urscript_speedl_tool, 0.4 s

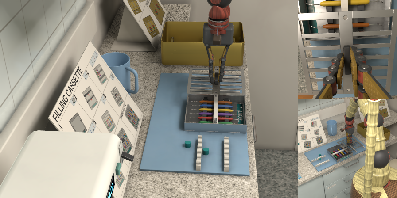R 191 791 1432, 0 100 0, -99 0 13, 12. Camera 884, -2 52 85, 100 4 0

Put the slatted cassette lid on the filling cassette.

speedl(in_tool([0.204, -0.002, 0.003, 0.00, -0.01, 0.00]), a=5)
rq_move(243)
